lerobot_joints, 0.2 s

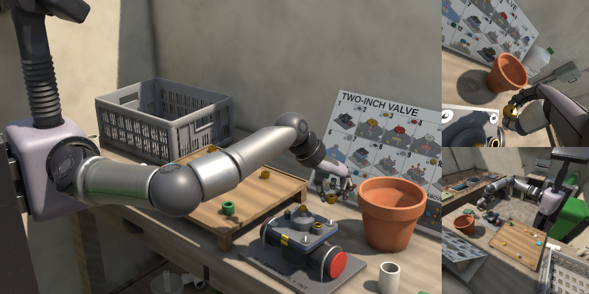R joints 137 73 48 93 77 66 -134, 534 -403 174, 0 1 -100, 90 -43 0, 19, tips 12 24 104, 20 55 105, 5 55 105, -9 36 46. Torso joints 776. Base. Camera -179 -1133 768, 47 78 -42, 85 -53 -4
{"j1.pos": 136.8, "j2.pos": 73.4, "j3.pos": 48.4, "j4.pos": 92.9, "j5.pos": 76.9, "j6.pos": 65.7, "j7.pos": -134.3, "grip.pos": 23, "thumb_x.pos": 11.6, "thumb_y.pos": 23.8, "thumb_z.pos": 103.9, "index_x.pos": 19.9, "index_y.pos": 55.3, "index_z.pos": 105.1, "middle_x.pos": 4.6, "middle_y.pos": 54.8, "middle_z.pos": 104.8, "ring_x.pos": -9.0, "ring_y.pos": 36.5, "ring_z.pos": 46.3, "t1.pos": 775.7, "forward.pos": 0.0, "left.pos": 0.0, "turn_left.pos": 0.0}

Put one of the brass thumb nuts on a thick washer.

{"j1.pos": 135.0, "j2.pos": 74.7, "j3.pos": 47.0, "j4.pos": 93.7, "j5.pos": 75.3, "j6.pos": 62.8, "j7.pos": -133.7, "grip.pos": 5, "thumb_x.pos": 12.6, "thumb_y.pos": 36.7, "thumb_z.pos": 100.1, "index_x.pos": 18.8, "index_y.pos": 48.4, "index_z.pos": 103.1, "middle_x.pos": 4.5, "middle_y.pos": 48.8, "middle_z.pos": 102.1, "ring_x.pos": -9.0, "ring_y.pos": 36.5, "ring_z.pos": 46.3, "t1.pos": 775.7, "forward.pos": 0.0, "left.pos": 0.1, "turn_left.pos": 0.0}
